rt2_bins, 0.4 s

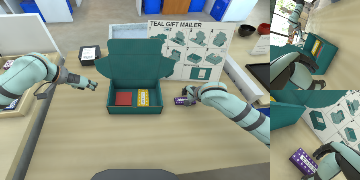R 487 -251 25, 0 0 -100, 100 2 0, 53, tips 13 5 104, 18 71 105, 3 72 105. L 477 203 123, 37 0 -93, 0 100 0, 30, tips 13 -18 104, 18 -61 105, 4 -60 105. Base. Head 0 45. Camera 146 0 548, 60 0 -80, 0 -100 0

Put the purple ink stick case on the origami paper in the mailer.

0 128 128 122 128 128 128 132 128 132 128 128 124 128 128 123 128 128 128 128 128 128 128 161 128 128 128 128 128 128 128 128 128 128 128 128 128 128
